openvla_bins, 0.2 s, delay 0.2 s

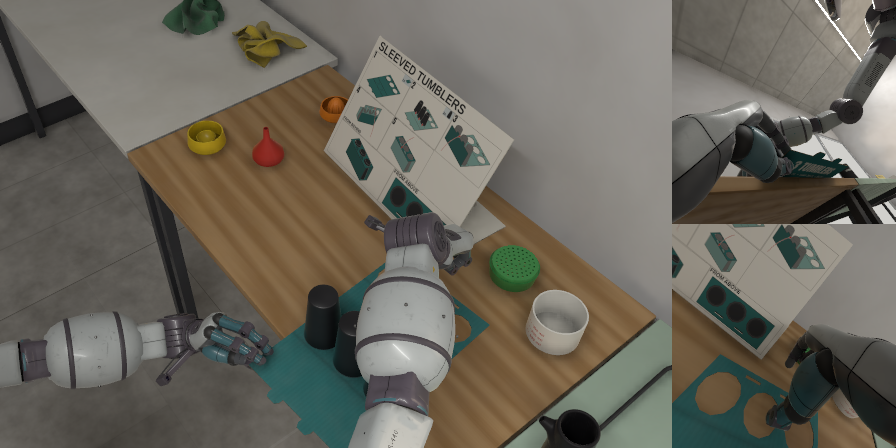R 205 101 1371, 3 66 75, 73 -52 43, 52, tips 21 4 153, 22 99 149, 8 55 93. L -141 246 1304, 88 36 -32, -1 68 74, 4, tips 22 -45 153, 30 -69 154, 6 -70 155. Base. Camera 1125, 0 -68 -73

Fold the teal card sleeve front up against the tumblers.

128 128 128 128 128 128 62 130 135 117 129 123 128 128 128 128 128 127 126 123 124 132 0 129 123 126 128 130 127 128 128 128 128 128 128
